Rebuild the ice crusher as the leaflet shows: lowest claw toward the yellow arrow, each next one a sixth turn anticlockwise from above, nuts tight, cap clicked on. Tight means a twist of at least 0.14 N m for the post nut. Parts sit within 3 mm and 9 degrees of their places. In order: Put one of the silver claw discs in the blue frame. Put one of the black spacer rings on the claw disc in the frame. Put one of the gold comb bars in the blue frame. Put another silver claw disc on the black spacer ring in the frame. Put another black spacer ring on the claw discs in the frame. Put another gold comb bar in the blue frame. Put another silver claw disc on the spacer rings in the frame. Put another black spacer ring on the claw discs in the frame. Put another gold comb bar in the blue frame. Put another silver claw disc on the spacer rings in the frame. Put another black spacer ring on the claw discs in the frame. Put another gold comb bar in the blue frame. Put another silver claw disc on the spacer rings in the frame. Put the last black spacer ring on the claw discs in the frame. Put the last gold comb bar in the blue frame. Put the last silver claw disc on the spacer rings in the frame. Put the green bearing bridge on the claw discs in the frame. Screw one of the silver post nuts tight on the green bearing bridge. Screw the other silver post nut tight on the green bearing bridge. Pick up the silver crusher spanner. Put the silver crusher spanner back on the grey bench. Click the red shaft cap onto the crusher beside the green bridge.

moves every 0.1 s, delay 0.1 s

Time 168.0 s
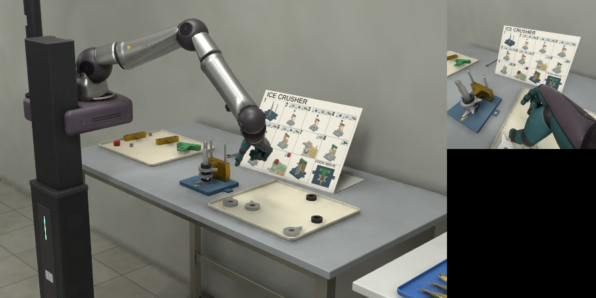C517 R520665761467587538575500566037t515511624i515583625m506544574r490540566l479539560e477568777

R511510467499538499500
R511510468499538499500
R511510468499537499500
R511510468498537500500
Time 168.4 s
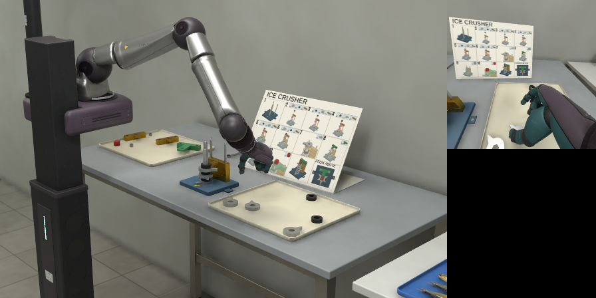C517 R526669750488587548597500525037t515511624i515583625m506544574r490540566l479539560e475567773

R511510468498537500500e495492495
R511511469498537500500
R511511469499537500500
R512511469499537500500
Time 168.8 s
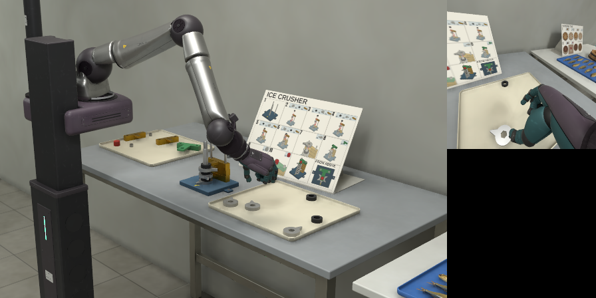C517 R532673737512588547596501474037t515511624i515583625m506544574r490540566l479539560e474565771

R513511468498537500500
R514511467498537500500
R514512467498538500500
R515513466499538500500
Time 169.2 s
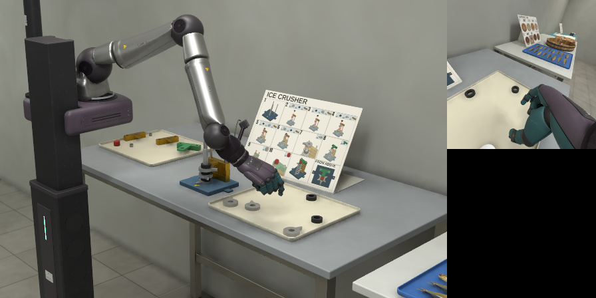C517 R537677726529588537578500438037t515511624i515583625m506544574r490540566l479539560e474565773

R517514465499537501500
R519514462499537501500
R521514461499535501500
R519513464499530500500
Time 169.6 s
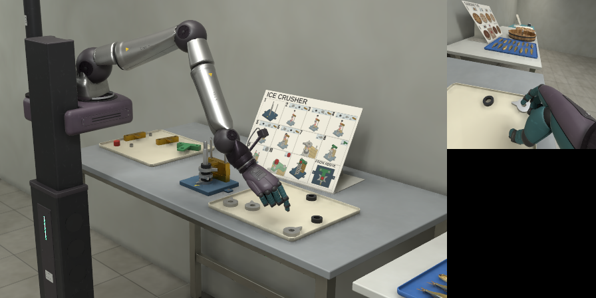C517 R544683710542589518538501408037t515511624i515583625m506544574r490540566l479539560e477571774

R516510469499524500500
R510506481499515500500
hold
hold
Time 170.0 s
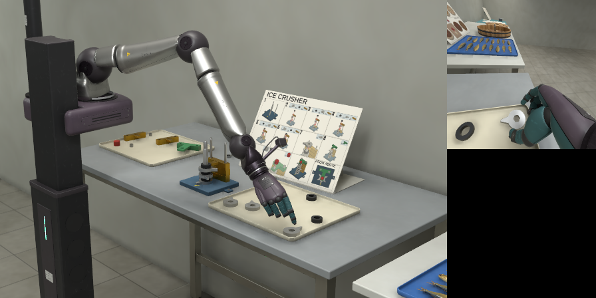C517 R548685703544589511522501402037t515511624i515583625m506544574r490540566l479539560e478577772

R500498500
hold
hold
R500500500500504500500
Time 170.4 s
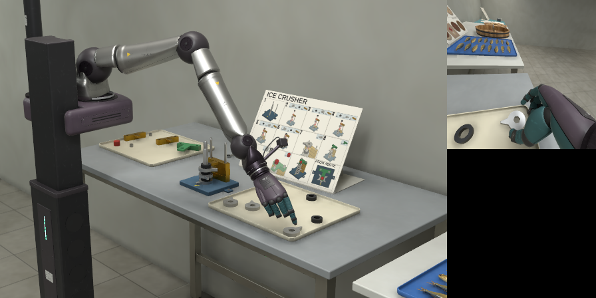C517 R548685703544589510522500402037t515511624i515583625m506544574r490540566l479539560e478577772

R500499500500509500500
R501499500500513500500
R501499500500515500500
R501500500499511500500
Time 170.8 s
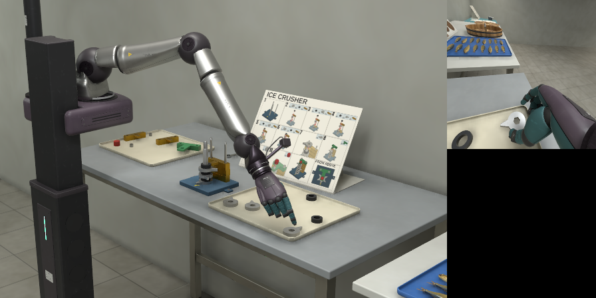C517 R549685702545589504509501400037t515511624i515583625m506544574r490540566l479539560e480579776

hold
R499499500
R498498500500500500500
R498499500
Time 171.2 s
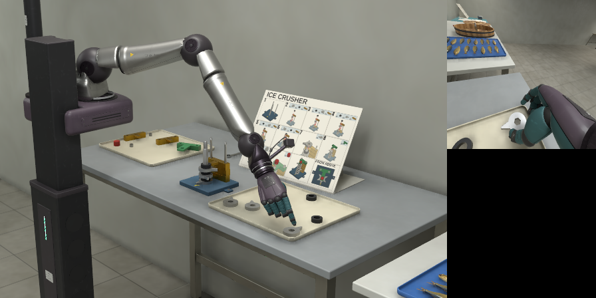C517 R549685702545589501504500400037t515511624i515583625m506544574r490540566l479539560e480580778

hold
R499501500
R499508500
R498516500
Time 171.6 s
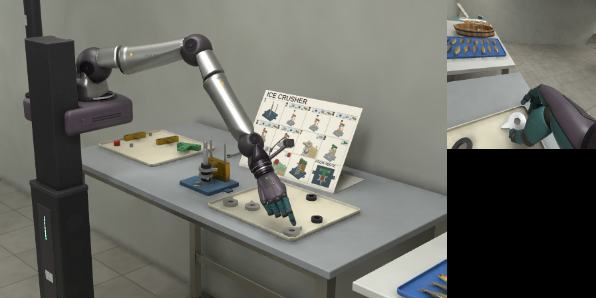C517 R549686702545589502504500400037t515511624i515583625m506544574r490540566l479539560e481581778

R498522500
R499522500
R499518500
R499512500
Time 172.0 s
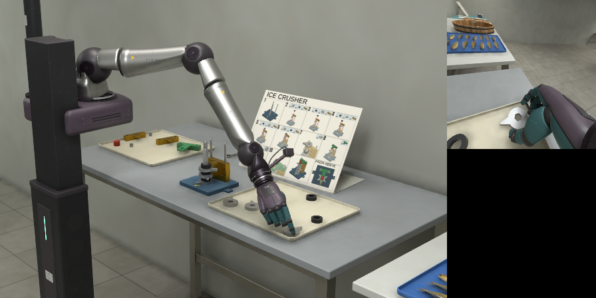C517 R549694702545589502504500400037t515511624i515583625m506544574r490540566l479539560e482588778

R499506500
hold
hold
Rt499506500i500494500
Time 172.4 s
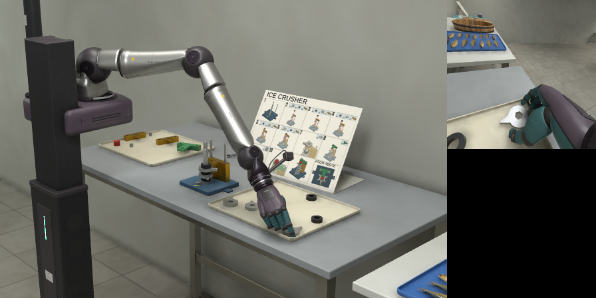C517 R549695702545589502504500400037t516511624i515583625m506544574r490540566l479539560e482589778

Rt499512500i500488500
Ri500488500
R498501500t499502500i500497500
Rt500507499i501493499m500500498r500500498l500501498
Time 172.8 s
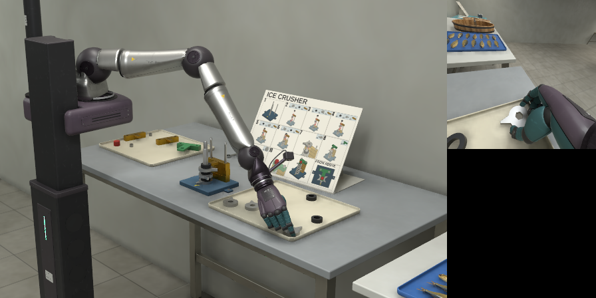C517 R549695702545589502504500400028t516517625i515575626m506544574r490540566l479539559e482589778

Rt500513497i502487497m500500497r500500497l501500497
Rt500515497i502486497m500500497l501500497
Rt500517497i502483497m500500497r500500497l501500497
Ri501484497m500500497r500500497
Rm500500497l500500498
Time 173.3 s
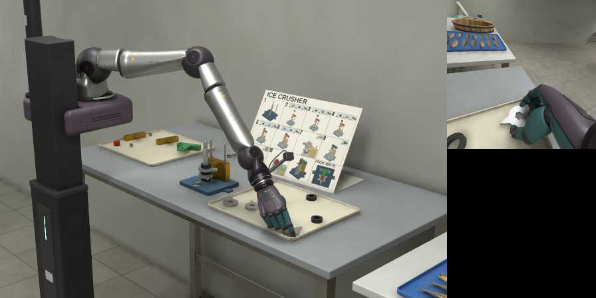C517 R549695702545589502504500400026t516518624i516574625m506544569r490540561l479539555e482589778

Rm500500497r500500497l500500498
hold
R497499501m500500497r500501497l500501498
R495493505
R491485512m500500497r500501498l500501498
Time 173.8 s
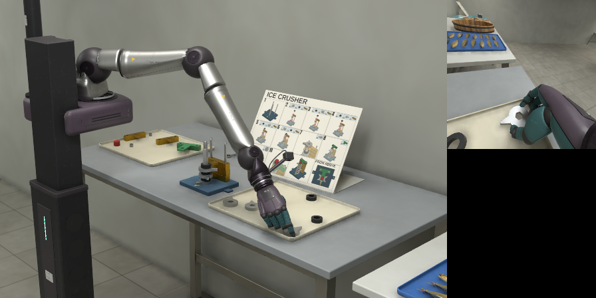C517 R548695702545589502504500400026t516518624i515574625m506544565r490541558l479540553e482589779

R484477526
R475473539
R467473550m500501499r500501499l500501499
R463473555e497475571
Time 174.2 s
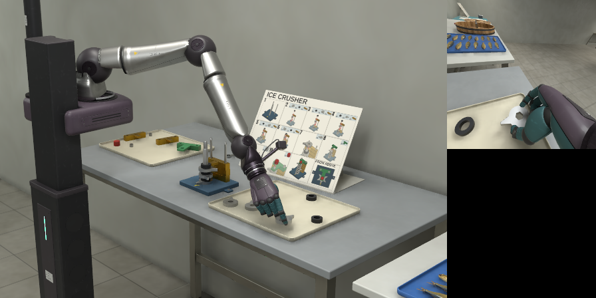C517 R541687714545589502504500400026t515518624i515574625m506544563r490541557l478541551e483580796

R461473557e491476573
R461473557r499502499e486478568
R461473557e480477566
R461474557e475476563
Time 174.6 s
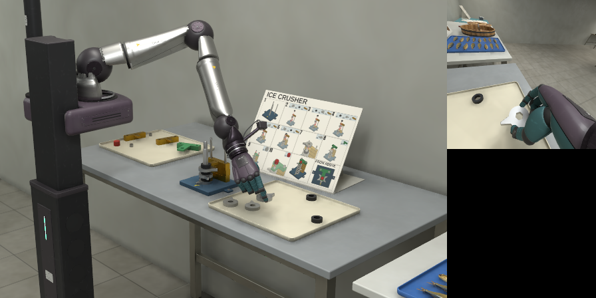C517 R528677735545589501504500400026t515518624i515574625m506545563r490543556l478542551e479572821

R461474558e470477560
R461473558e464474558
R461474558e458473555
R461474558e452472552
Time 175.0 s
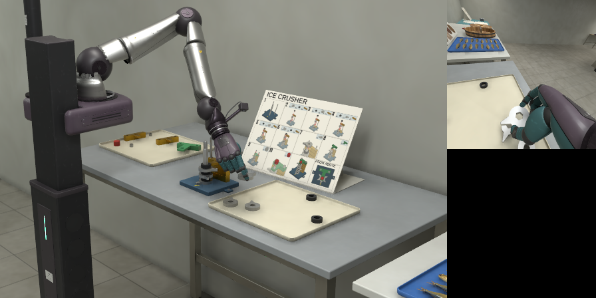C517 R515668755546589501504500400026t515518624i515574625m506545563r490543556l478542551e467563843

R461474558e446472548
R462474558e440471544
R462474557e434471539
R462475557
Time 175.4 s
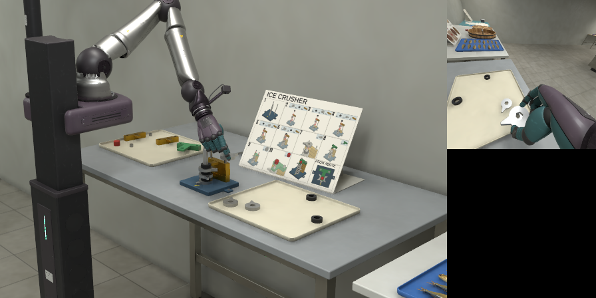C517 R500658779545589501504500400026t515518624i515574625m506545563r490543556l478542551e446553860

R462475556
R464478554
R470489544501499500500t503517497
R478500533
